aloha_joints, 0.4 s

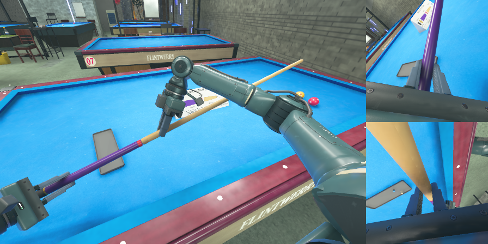R joints 78 38 -66 84 104 -93 -38, 499 -130 233, -15 45 -88, -98 6 20, 19. L joints 35 66 -59 110 -50 11 -120, 496 171 146, 59 -75 -28, -63 -21 -75, 23. Torso joints 373. Base. Head -24 36. Camera 110 -35 556, 74 -33 -59, -41 -91 0
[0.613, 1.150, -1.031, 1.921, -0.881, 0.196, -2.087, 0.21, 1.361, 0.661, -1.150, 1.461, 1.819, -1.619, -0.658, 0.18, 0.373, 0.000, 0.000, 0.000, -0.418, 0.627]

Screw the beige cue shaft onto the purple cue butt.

[0.183, 0.971, -0.593, 1.931, -0.874, 0.163, -2.500, 0.00, 1.370, 0.545, -1.160, 1.189, 1.960, -1.795, -0.586, 0.00, 0.373, 0.000, 0.000, 0.000, -0.416, 0.627]
